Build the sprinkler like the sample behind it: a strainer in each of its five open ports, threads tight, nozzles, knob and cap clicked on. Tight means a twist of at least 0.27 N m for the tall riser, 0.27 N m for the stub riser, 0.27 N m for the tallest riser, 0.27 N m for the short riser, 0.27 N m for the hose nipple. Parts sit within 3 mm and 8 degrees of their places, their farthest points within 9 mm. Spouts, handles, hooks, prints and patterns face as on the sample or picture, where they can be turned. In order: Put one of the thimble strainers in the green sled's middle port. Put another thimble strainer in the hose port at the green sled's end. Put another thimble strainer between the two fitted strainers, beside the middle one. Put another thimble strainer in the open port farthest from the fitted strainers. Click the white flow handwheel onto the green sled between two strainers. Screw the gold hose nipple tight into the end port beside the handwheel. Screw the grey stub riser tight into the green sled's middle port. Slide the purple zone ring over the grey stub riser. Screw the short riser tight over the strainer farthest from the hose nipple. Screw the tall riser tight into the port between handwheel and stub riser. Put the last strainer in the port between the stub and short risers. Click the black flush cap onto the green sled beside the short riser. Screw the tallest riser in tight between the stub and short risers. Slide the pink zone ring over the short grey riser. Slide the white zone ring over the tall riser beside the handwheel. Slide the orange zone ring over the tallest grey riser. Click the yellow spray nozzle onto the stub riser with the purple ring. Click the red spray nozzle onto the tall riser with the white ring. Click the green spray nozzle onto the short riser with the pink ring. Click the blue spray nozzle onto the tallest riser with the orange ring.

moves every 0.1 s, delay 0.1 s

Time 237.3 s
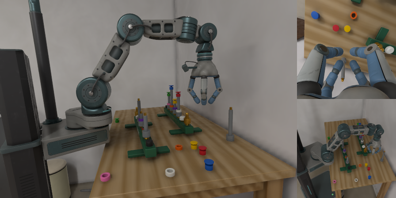C510 R565533424499600500529500596030t500476658i524500657m500525657r475500657e497468417

R552498521500490499500
R545501518500491499500
R537502516500493499500
R529505512500494499500e532537526
R519514505e517524514
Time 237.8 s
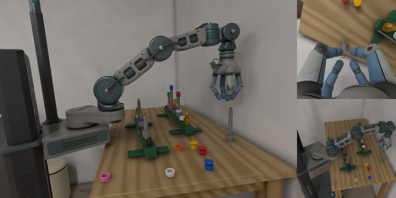C510 R587533433499600500514500599030t500476658i524500657m500525657r475500657e517483430

R509515502500499499500e504510503
R503507500e500502499
hold
hold
R500500500
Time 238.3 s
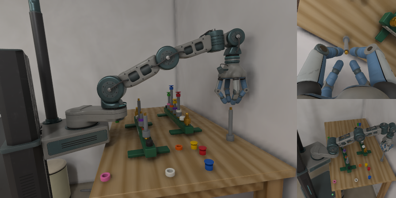C510 R592538434500600500511500599030t500476658i524500657m500525657r475500657e522489433

R500504499
R500513500
R500523500
R500530499e497506488
R500533499e499512485
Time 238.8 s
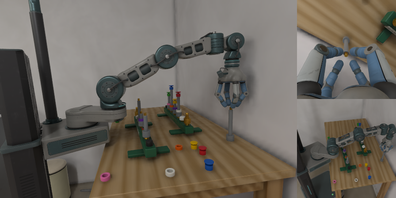C510 R592544434500600500511500599030t500476658i524500657m500525657r475500657e521488432

R500534500e499508490
R500532501
R500527501
R500520499
R500510499
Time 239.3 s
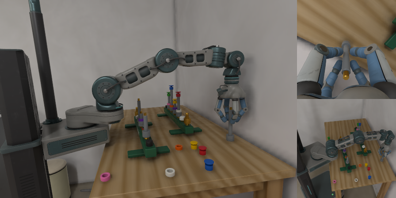C510 R592562434500600500511500599030t500476658i524500657m500525657r475500657e521493428

hold
hold
Rt500506500i495500500m500496500r505500500
hold
Rt500506500i495500500m500496500r505500500
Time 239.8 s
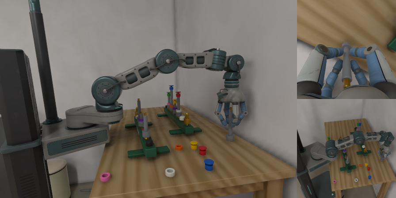C510 R592563434500600500511500599025t500479658i522500657m500523657r477500657e521493427

Rt500506500i495500500m500496500r505500500
Rt500506500i495500500m500496500r505500500
Rt500506499i495500500m500496500r505500500
Rt500501499i495500500m500501500r505500500
Rt500504498i496500498m500496498r504500498
